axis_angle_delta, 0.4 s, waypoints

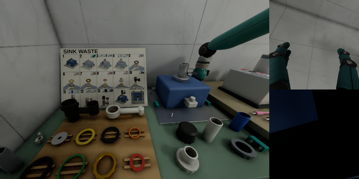R 457 -593 10, 2 -4 -100, 82 -57 4, 18, tips 0 -19 144, 12 30 146, -12 2 140. L 355 38 901, 91 40 -10, 0 -23 -97, 126, tips 0 75 145, 12 -74 147, -12 -74 147. Base. Head -27 29. Camera 184 -39 283, 78 -40 -48, -46 -89 0

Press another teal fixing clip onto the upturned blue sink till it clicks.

right position: 0.0 0.0 -0.5; rotation: 0.07 0.97 0.23 0.6; gripper: 0.3; thumb: 0.0 2.5 -1.2; index: 0.0 -3.0 -0.8; middle: 0.0 0.0 0.0
left position: 0.2 -0.3 0.0; rotation: 0.99 0.11 0.01 0.1
base: 0.0 0.0 0.0
